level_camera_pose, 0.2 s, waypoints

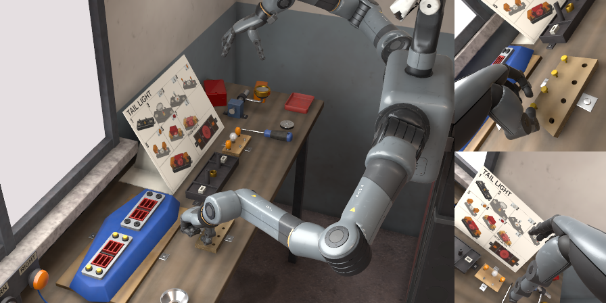R 55 821 1749, 0 100 0, -96 0 28, 96, tips 17 -13 122, 29 106 123, 6 107 125, -18 107 121. L -71 1154 1277, -4 100 4, 65 5 -75, 8, tips 17 -29 107, 25 -63 109, 6 -44 75, -13 -40 67. Base. Camera 1181, 0 56 83, 100 -1 0
R514705687500600500404500528096t500500500i500500500m500500500r500500500 L482788569496600504565505425008t500500500i500500500m500500500r500500500 B500500500

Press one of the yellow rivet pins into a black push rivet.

L482789569496600504565505425008
